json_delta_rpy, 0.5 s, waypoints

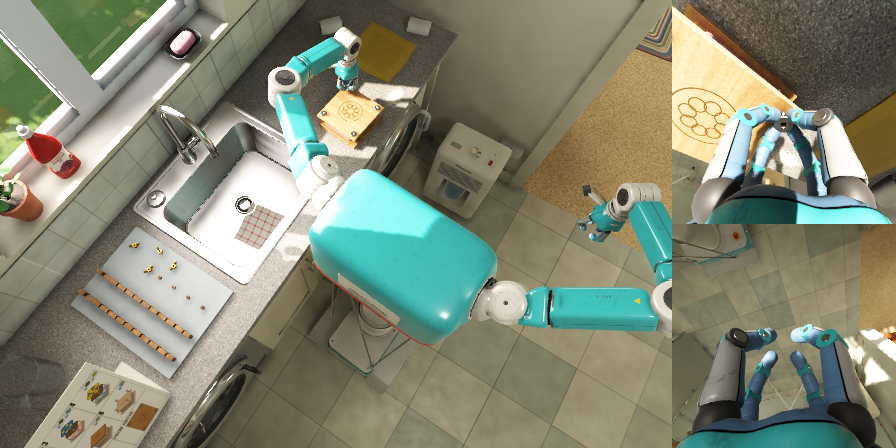R 418 -382 232, 0 0 -100, 50 -86 0, 26, tips 0 -20 123, 20 0 123, 0 20 123, -20 0 123. L 496 527 88, 1 0 -100, 11 99 0, 14, tips 0 13 123, 14 0 122, 0 -14 123, -13 0 122. Base. Camera -343 -99 1438, 27 23 -93, 60 -80 -3

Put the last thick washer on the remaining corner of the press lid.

{"right": {"thumb": {"thumb_x": 0.0, "thumb_y": 0.0, "thumb_z": -0.4}, "index": {"index_x": 0.3, "index_y": 0.0, "index_z": 0.1}, "middle": {"middle_x": 0.0, "middle_y": 0.3, "middle_z": 0.1}, "ring": {"ring_x": -0.3, "ring_y": 0.0, "ring_z": 0.1}}, "left": {"position": {"x": -0.1, "y": -0.1, "z": -8.0}, "grip": 0.00, "thumb": {"thumb_x": 0.0, "thumb_y": -21.5, "thumb_z": -13.9}, "index": {"index_x": -28.7, "index_y": 1.0, "index_z": -20.8}, "middle": {"middle_x": 1.0, "middle_y": 30.6, "middle_z": -22.7}, "ring": {"ring_x": 27.4, "ring_y": 1.0, "ring_z": -19.7}}}
